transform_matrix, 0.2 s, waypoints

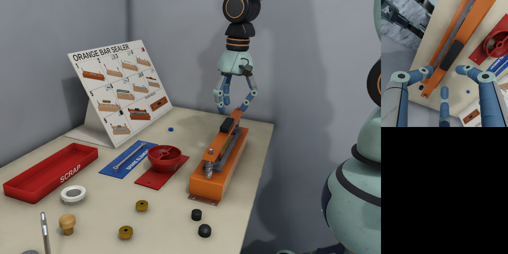R 330 -38 169, -1 -1 -100, 99 16 -1, 52, tips 0 -34 147, 30 17 147, -29 17 147. Base. Camera 51 748 437, 42 -82 -38, -88 -48 7
matrix: -0.160 0.987 -0.006 0.330 0.987 0.160 -0.007 -0.038 -0.006 -0.008 -1.000 0.169; gripper: 0.052; thumb: 0.000 -0.034 0.147; index: 0.030 0.017 0.147; middle: -0.029 0.017 0.147
base: 0.000 0.000 0.000

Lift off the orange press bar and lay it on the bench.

matrix: -0.160 0.987 -0.007 0.329 0.987 0.160 0.003 -0.007 0.004 -0.006 -1.000 0.154; thumb: 0.000 -0.035 0.147
